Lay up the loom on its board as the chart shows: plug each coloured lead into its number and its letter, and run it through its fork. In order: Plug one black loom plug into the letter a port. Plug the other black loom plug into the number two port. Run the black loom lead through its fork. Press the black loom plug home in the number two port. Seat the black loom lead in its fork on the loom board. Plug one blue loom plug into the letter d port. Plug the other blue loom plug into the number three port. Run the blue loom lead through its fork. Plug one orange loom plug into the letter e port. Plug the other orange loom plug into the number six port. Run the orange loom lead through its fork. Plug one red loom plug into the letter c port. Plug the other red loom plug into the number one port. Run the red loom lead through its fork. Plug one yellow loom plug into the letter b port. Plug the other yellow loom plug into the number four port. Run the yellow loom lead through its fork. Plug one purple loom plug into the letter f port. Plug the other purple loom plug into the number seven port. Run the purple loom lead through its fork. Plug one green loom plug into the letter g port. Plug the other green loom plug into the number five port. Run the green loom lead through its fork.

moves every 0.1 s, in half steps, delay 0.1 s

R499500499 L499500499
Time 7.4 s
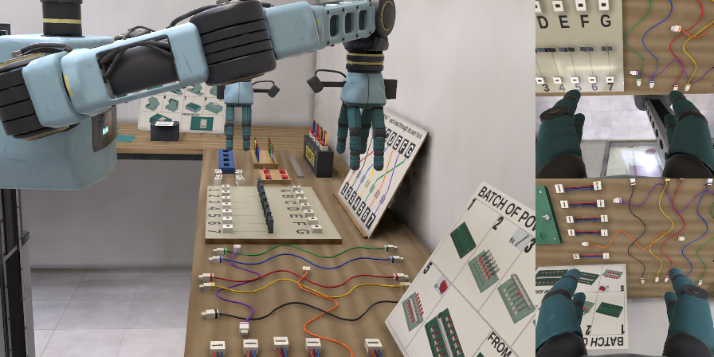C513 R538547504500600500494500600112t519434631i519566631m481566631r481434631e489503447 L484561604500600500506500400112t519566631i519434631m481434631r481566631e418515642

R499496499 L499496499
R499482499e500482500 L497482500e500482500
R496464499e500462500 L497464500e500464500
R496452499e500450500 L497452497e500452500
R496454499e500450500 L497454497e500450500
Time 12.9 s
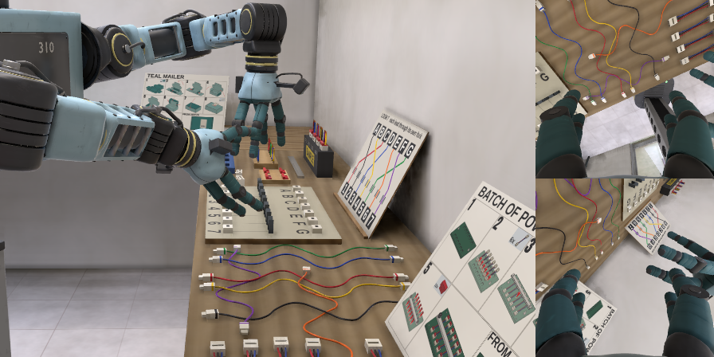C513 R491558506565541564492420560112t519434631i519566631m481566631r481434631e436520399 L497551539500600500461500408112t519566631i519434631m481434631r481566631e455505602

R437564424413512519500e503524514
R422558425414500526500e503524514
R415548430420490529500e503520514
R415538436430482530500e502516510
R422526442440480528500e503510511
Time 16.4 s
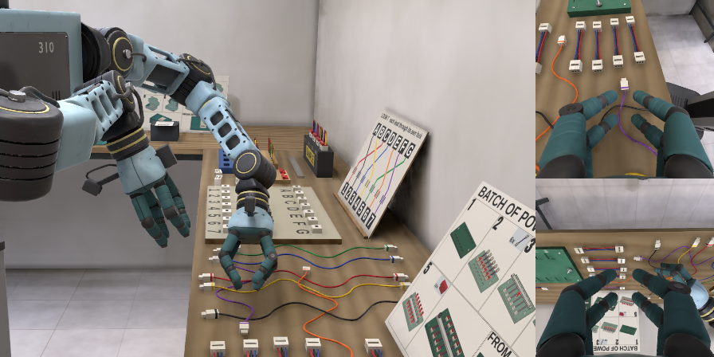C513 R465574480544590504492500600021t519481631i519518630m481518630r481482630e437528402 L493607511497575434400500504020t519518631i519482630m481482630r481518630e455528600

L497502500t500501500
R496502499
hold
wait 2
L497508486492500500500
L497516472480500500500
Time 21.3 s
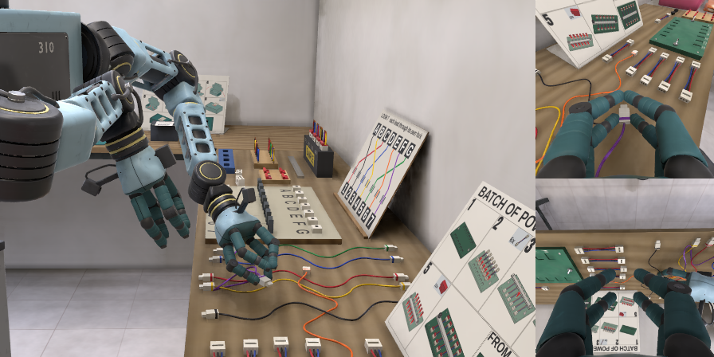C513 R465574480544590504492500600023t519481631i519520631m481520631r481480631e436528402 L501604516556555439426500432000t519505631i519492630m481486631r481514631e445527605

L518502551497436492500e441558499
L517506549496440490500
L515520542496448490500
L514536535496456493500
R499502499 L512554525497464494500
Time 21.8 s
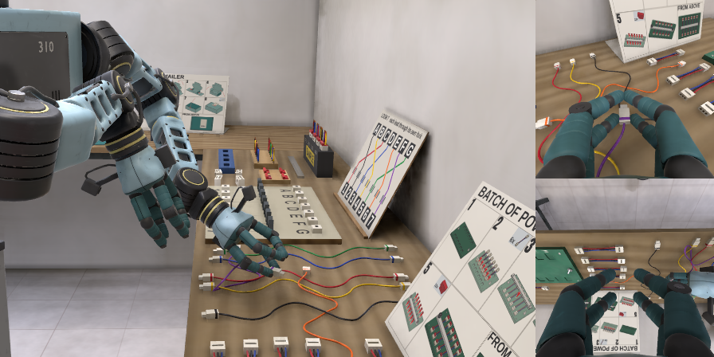C513 R465574480544590504492500600023t519481631i519520631m481520631r481480631e436528402 L506604528580550468463500407000t519505631i519492630m481486631r481514631e434538604

L507562518500472497500t500498499
L503558511500480500500
L500544508500486500500i500503498
L499526504
hold
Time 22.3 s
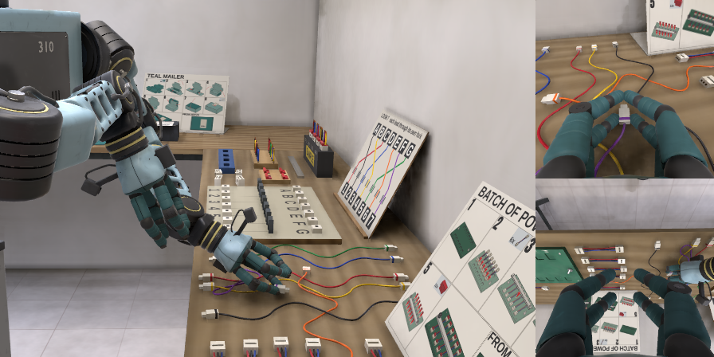C513 R465574480544590504492500600023t519481631i519520631m481520631r481480631e436528402 L508616532586548485483500401000t519505631i519492630m481486631r481514631e425553597

Li500503499
L499502499
hold
hold
hold
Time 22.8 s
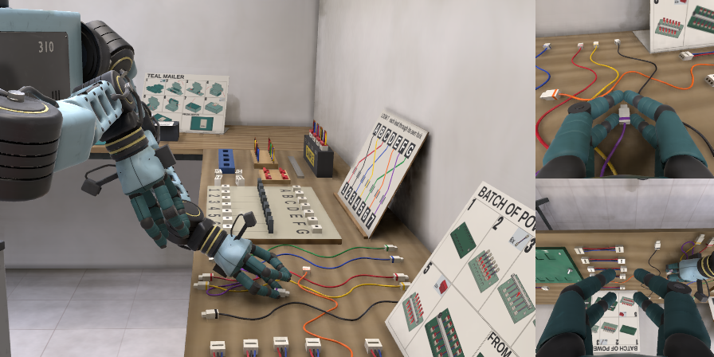C513 R465575480544590504492500600023t519481631i519520631m481520631r481480631e436528402 L508617532587548486485500401000t519505630i519492630m481486631r481514631e425554596

Lt500503500i500499500m500502499r500498499
Lt500513501i500490501m500496500r500504500
Lt500519501i500484501m500491500r500509500
Lt500516500i500485500m500491500r500509500
Li500491500
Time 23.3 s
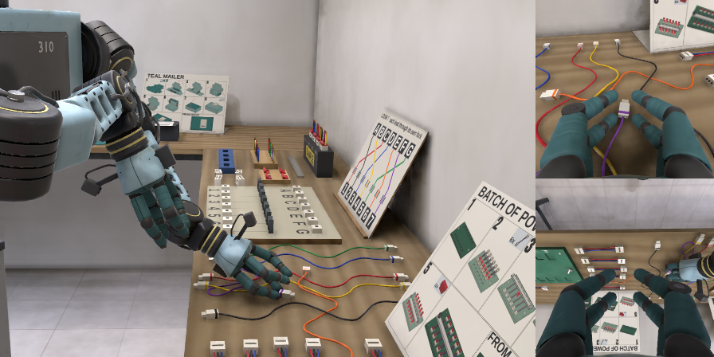C513 R465575480544590504492500600023t519481631i519520631m481520631r481480631e436528402 L508617532587548486485500401022t519520631i519481631m481480631r481520631e425554596

Lm500497500
Li500499500
hold
Lt500499500
L499498499
L499494499
L497486500
L492470500
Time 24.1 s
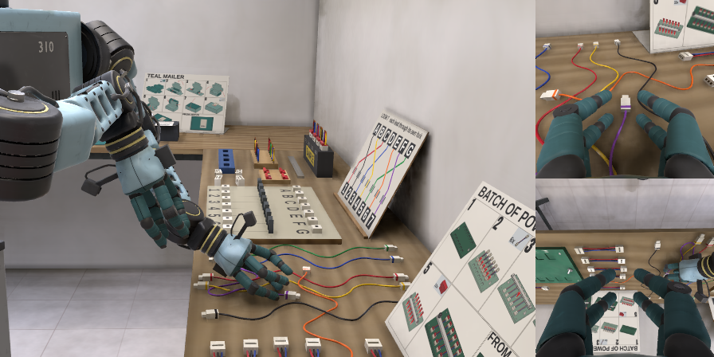C513 R465575480544590504492500600023t519481631i519520631m481520631r481480631e436528402 L508617532587548486485500401032t519524631i519475631m481476631r481524631e425554596

L482452499
L456436497
L432428493
L426434493i500501500
L436450494
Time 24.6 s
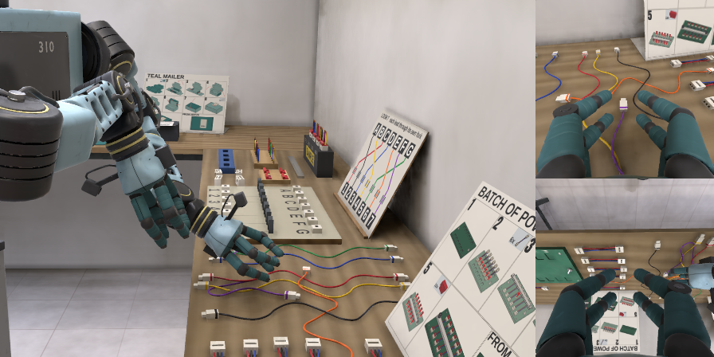C513 R465575480544590504492500600023t519481631i519520631m481520631r481480631e436528402 L502606532586549486484500401032t519524631i519475631m481476631r481524631e424546601

L460470495
hold
hold
hold
L497502500
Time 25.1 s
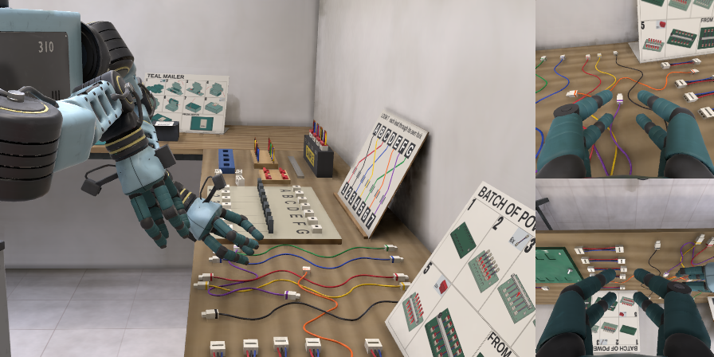C513 R465575480544590504492500600023t519481631i519520631m481520631r481480631e436528402 L494599531586548486485500401032t519524631i519476631m481476631r481524631e422541604

B502504501
B506512502
B510522503
B514531504
B517539506
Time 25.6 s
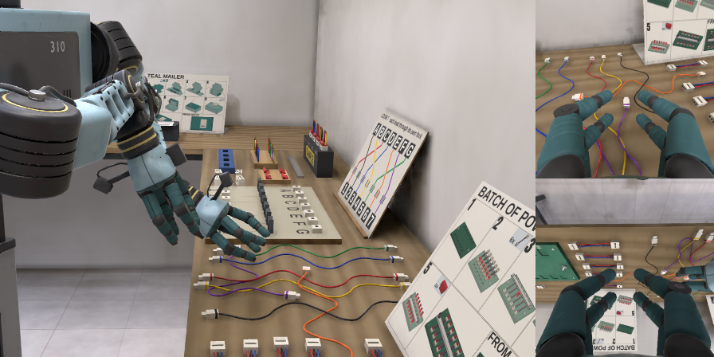C513 R470574485544590504491500600023t519481631i519520631m481520631r481480631e441528406 L498599537587548487485500401031t519524631i519476631m481476631r481524631e425541608

B520546507
B523551507
B525555508
B526558509
B526559509
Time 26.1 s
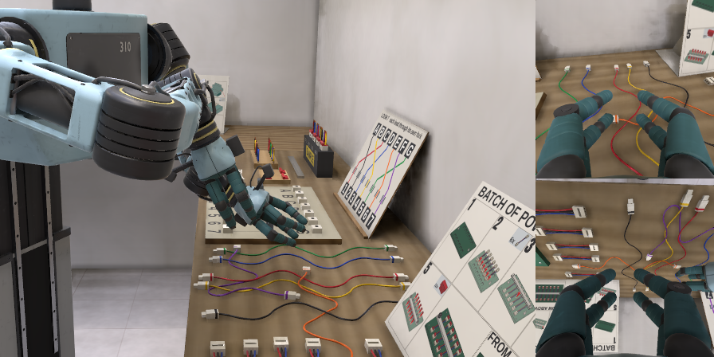C513 R492575509544590505488500599023t519481631i519520631m481520631r481480631e464528427 L519599560587548490488500401031t519524631i519476631m481476631r481524631e443541628

B526558508
B525556508
B524553508
B522548507
B519541506
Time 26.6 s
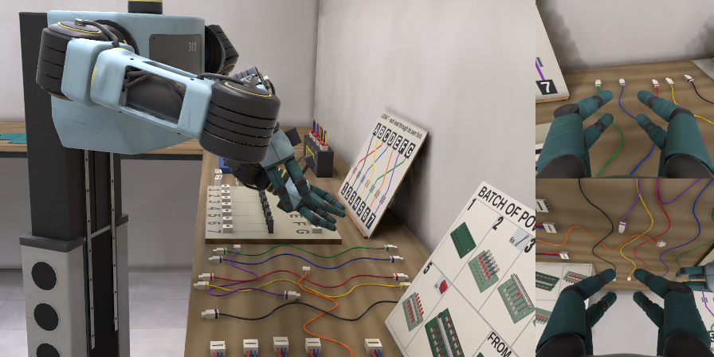C513 R516575535543590506485500599023t519481631i519520631m481520631r481480631e491528453 L542599588587548492491500400031t519524631i519476631m481476631r481524631e463541653

B515534505
B511526504
B507516503
B503507501
hold
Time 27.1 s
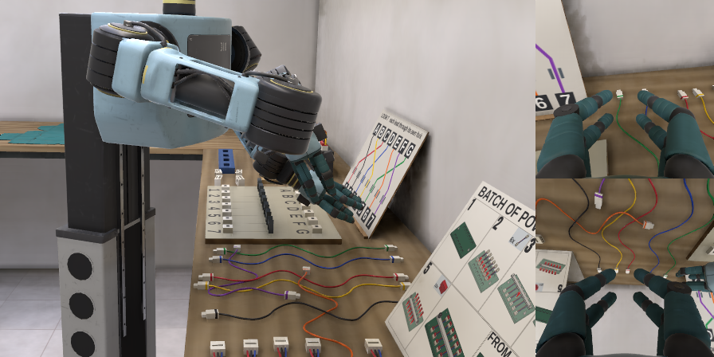C513 R527575548543590507483500599023t519481631i519520631m481520631r481480631e505528467 L552599602587548493493500400031t519524631i519476631m481476631r481524631e474541667

hold
hold
hold
hold
hold
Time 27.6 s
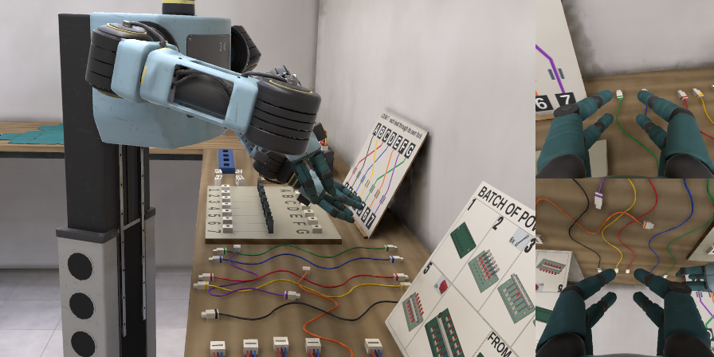C513 R527575548543590507484500599023t519481631i519520631m481520631r481480631e505528468 L552599601587548493493500400031t519524631i519476631m481476631r481524631e474541668

hold
L501498493499502499500
L511490477497510494500
L524478451494522486500
L534462421492538476500
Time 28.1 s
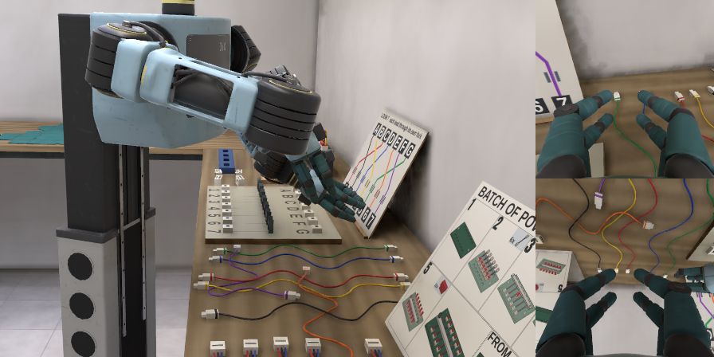C513 R527574548543590507484500599023t519481631i519520631m481520631r481480631e505528468 L553598599588547490489499401031t519524631i519476631m481476631r481524631e475542668

L539446393489552468500
L535432368491568461500
L523422348496582455500
L505422339504594449500
L481432341517604447500e576512484
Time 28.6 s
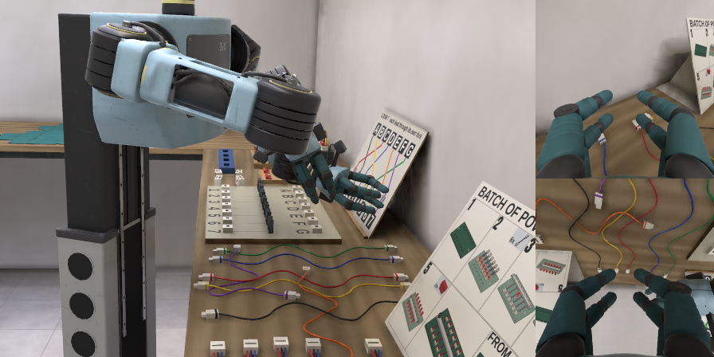C513 R527574548543590507484500599023t519481631i519520631m481520631r481480631e505528468 L560584571583521449447503415031t519524631i519476631m481476631r481524631e482547665

L461456355533610448500e587502484
L452490385551612446500e590492484
L457524423571606446500e587488481
L472550462585598446500e584482478
L496570507603584444500e582474478
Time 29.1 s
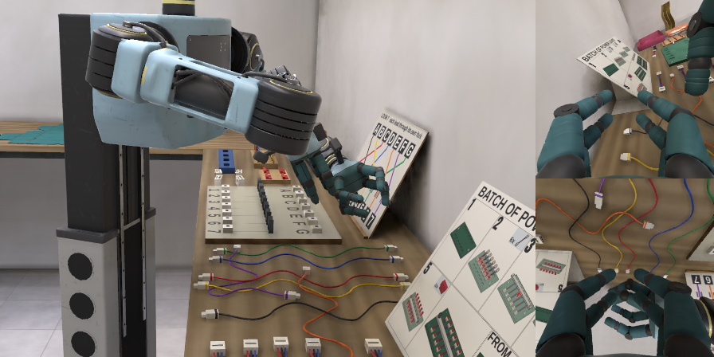C513 R527575548543590507484500599023t519481631i519520631m481520631r481480631e505528468 L551579544530524408414550485031t519524631i519476631m481476631r481524631e500547662

L514568544610574439500e579466478
L526550572613566437500e573458481
L533524590612560435500e565458482
L541498599609552435500e556460482
L546474602600542438500e549458483
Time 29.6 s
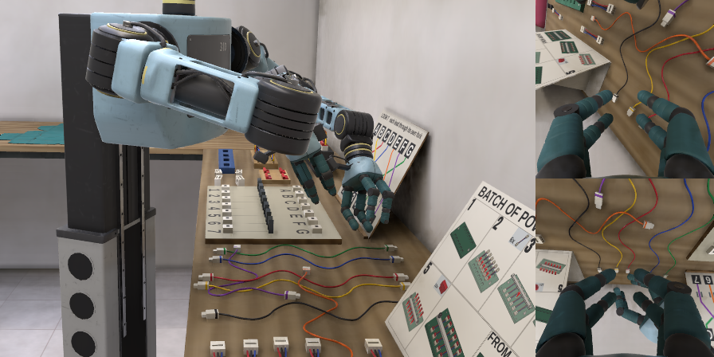C513 R527575548543590507484500599023t519481631i519520631m481520631r481480631e505528468 L554591556512581443457556571031t519524631i519476631m481476631r481524631e516540657

L550454598591532443500e542462485
L549442591579522449500e534466488
L544438578567514456500e528472488
L534444563553506465500e522474491
L524456545538502475500
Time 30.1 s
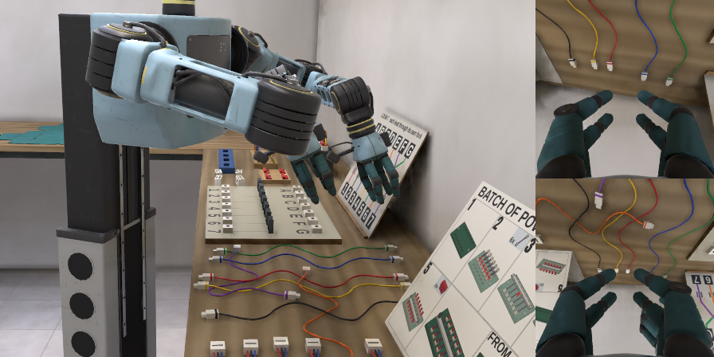C513 R527575548543590507484500599023t519481631i519520631m481520631r481480631e505528468 L565581577540591492490513599031t519524631i519476631m481476631r481524631e524532655

L513472529524500484500
hold
hold
hold
hold
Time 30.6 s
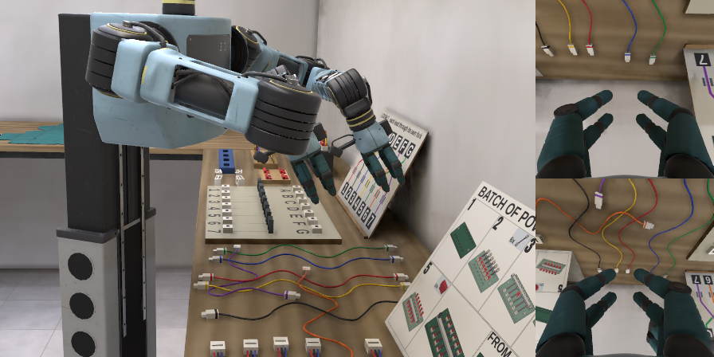C513 R527575548543590507484500599023t519481631i519520631m481520631r481480631e505528468 L568576582548587504491500600031t519524631i519476631m481476631r481524631e526529654

R488508489499500507500 L499500499t500496500i500504500m500505500r500496500
R475514477499500518500
R459524459497502533500 Lt500498499i500503499m500504499
R446534443495502545500 Lt500492498i500514496m500514496r500487496
R438540435494502552500 Lt500498500i500504499m500505499r500496499
R433544431493502557500 Lt500494499i500510497m500511497r500490497
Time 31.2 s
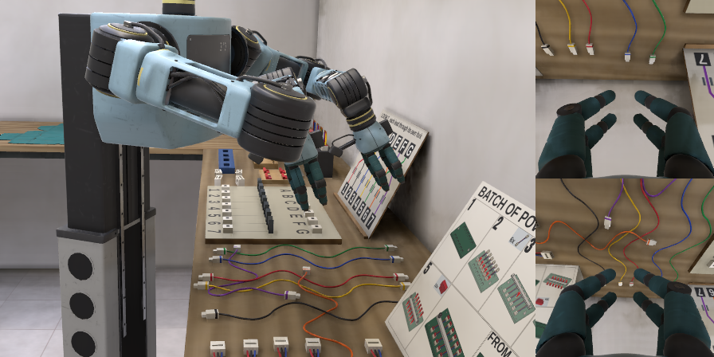C513 R521578542528596505484499599023t519481631i519520631m481520631r481480631e502530463 L568576582548587504491500600020t519519630i519482630m481483630r481518630e526530654

R432544429491502558500 Lt500503501i500494502m500494502r500505502
R432544429491502558500 Lt500503501
R432544429491502558500
R432546429490502557500
R432546429490502557500
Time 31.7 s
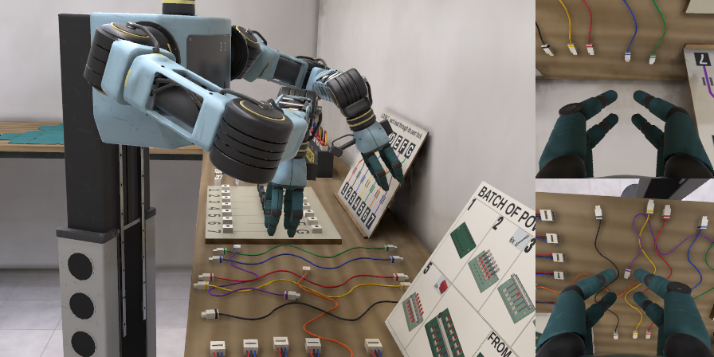C513 R506587526486599500486498599023t519481631i519520631m481520631r481480631e494535453 L568576582548587504491500600021t519519631i519482631m481482631r481518631e526530654

R435550432490502557500
R448562442490502557500
R462574453493502554500
R479574469494500544500
R491564483495500531500
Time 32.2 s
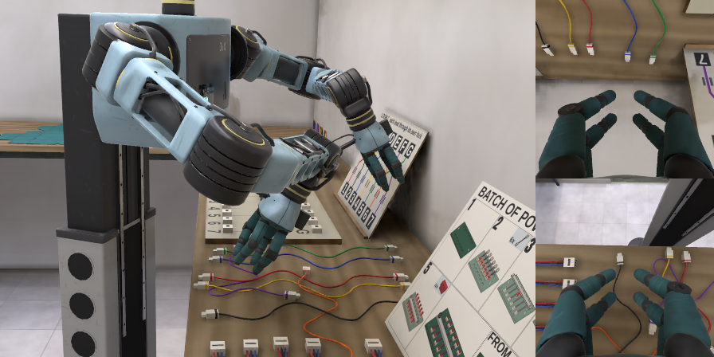C513 R493599512446584494489500599023t519481631i519520631m481520631r481480631e487541449 L568576582548587504491500600022t519519631i519481631m481481631r481519631e526530654

R498540493496500518500
hold
hold
hold
hold
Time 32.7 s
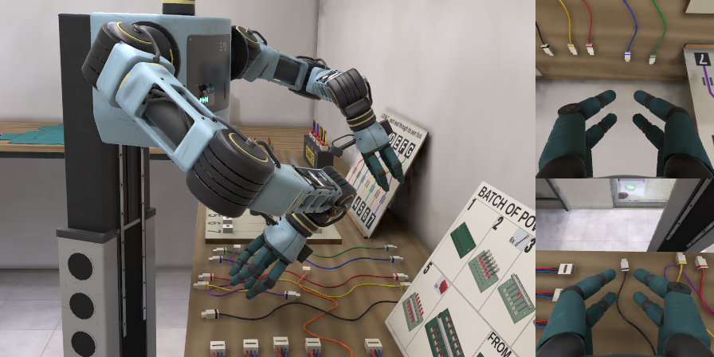C513 R492607510434575493489500599023t519481631i519520631m481520631r481480631e488545453 L568576582548587504491500600022t519519631i519481631m481481631r481519631e526530654

R487508499499500507500
R474518498499498518500
R455530495497498533500e506518522
R442538494494498544500e512518531
R443544496494498541500e509522534
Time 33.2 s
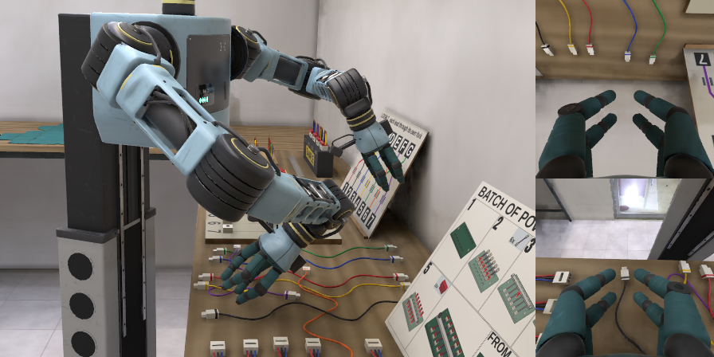C513 R487610509425565491488500599023t519481631i519520631m481520631r481480631e488547455 L568576582548587504491500600022t519519631i519481631m481481631r481519631e526530654

R453544497497500533500e502528532
R470538496498500520500
R483530498
R493520499
hold
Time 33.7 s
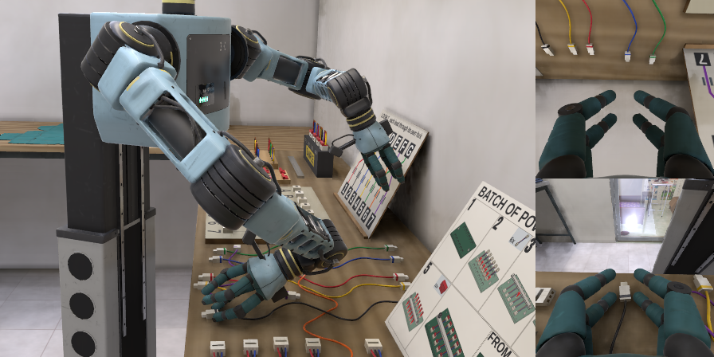C513 R479618509413548489487500599023t519481631i519520631m481519631r481480631e489552461 L568576582548587504491500600022t519519631i519481631m481481631r481519631e526529654

hold
hold
R497506500t500505500i500495500m500496500r500505500
R497504500
Rt500505500i500495500m500495500
Rt500505500i500495500m500495500r500506500
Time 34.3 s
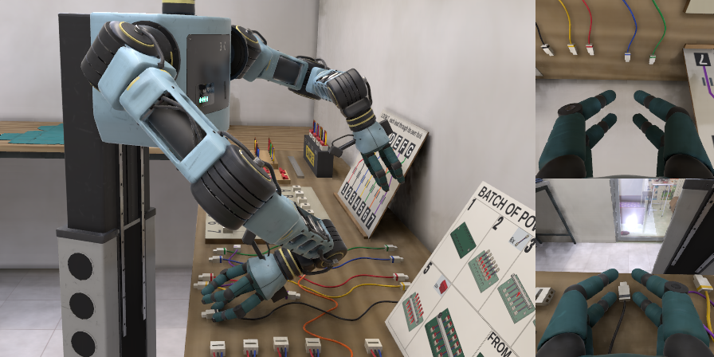C513 R479617509413549489487500599015t519485631i519516631m481518631r481481632e489552461 L568576582548587504491500600022t519519631i519481631m481481631r481519631e526529654

Rt500505500i500495500m500494500r500507500
Rt500505500i500495500m500494500r500507500
Rt500505500i500495500m500494499r500507499
Rt500505500i500495500m500498499r500503499
Rt500504500i500495500
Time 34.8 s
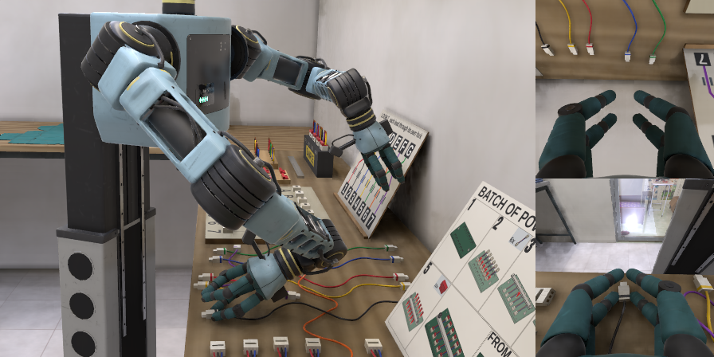C513 R479617509413549489487500599000t519493631i519509631m481514632r481484633e489552461 L568576582548587504491500600022t519519631i519481631m481481631r481519631e526529654

Rt500504498i500494497m500491497r500511496
Rt500509494i500484491m500481492r500521491
Rt500503498i500495497m500491497r500511496
Rt500501499i500497498m500494498r500508497
Ri500498499
Rt500501499
hold
R497500500503500497500
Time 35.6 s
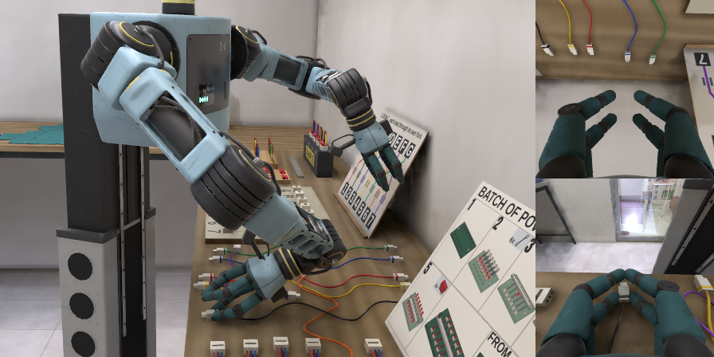C513 R479617509413549489487500599000t519494630i519507631m481513631r481485632e489552461 L568576582548587504491500600022t519519631i519481631m481481631r481519631e526529654

R496486499508498491500t500499500i500499499m500495498r500507498
R496466496515498484500t500497501i500502500m500496499r500506499
R496438493526496475500t500497501i500503501m500497500r500505500 L497502497503502500500
R498426490533496468500m500496500r500505499 L496504493507510501500
R511432486539492462500m500495499r500506498 L494508480516526501500
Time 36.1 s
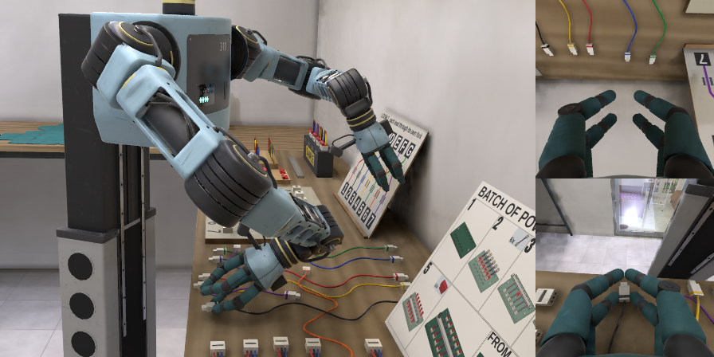C513 R479612508418557492486493599001t519491631i519508631m481514632r481485632e487549454 L568576582548587504491500600022t519519631i519481631m481481631r481519631e526530654

R522452483540490458500i500501500m500494498r500507498 L494512469524542501500
R533470479539488457500m500493498r500508498 L493516458534556502500
R541482478537486455500m500492498r500508497 L492520451538564503500
R545488476536486454500m500491497r500509497 L492520448541568503500
R545490476536484451500r500510496e444462455 L492520448541568503500
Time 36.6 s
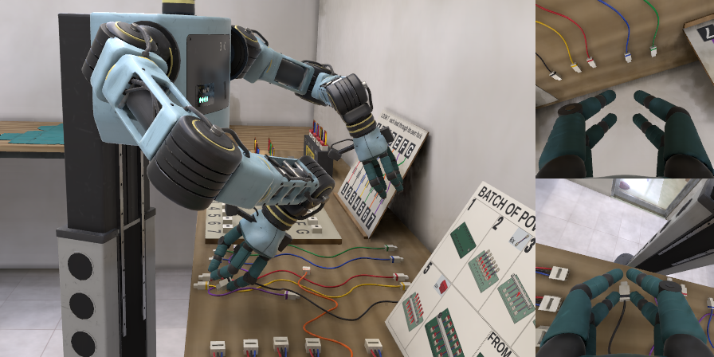C513 R484602505440580507472471592003t519490631i519510631m481514633r481486633e477539440 L567578575548587506523481595022t519519631i519481631m481481631r481519631e531533647

R545490476531482450500m500490496 L492520448541568503500
R545490476528482447500m500489496r500511496 L490520449541568503500
R545492476526482447500r500512495 L490520449541568503500
R542492476524482446500m500488495 L489520448543568505500
R542492476521480446500m500487495r500513495 L490520446541568506500
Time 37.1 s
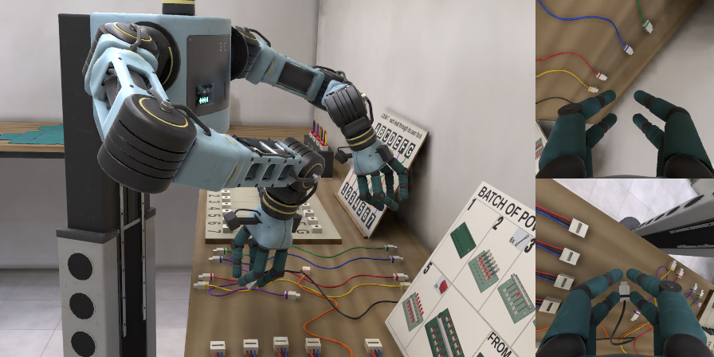C513 R496600500472593523448465578003t519490631i519510631m481514632r481486632e463531431 L566583563549587508566457561022t519519631i519481631m481481631r481519631e538535635

R542492476518480443500r500513494 L492520448541568506500
R542492476516480443500m500486494r500514494 L492522448541568506500
R542492479513482443500r500515494 L490522449541568506500
R542494479510482443500m500485494r500515494 L492520448543570507500
R536494482507484449500m500484493r500516493 L492520448544572509500
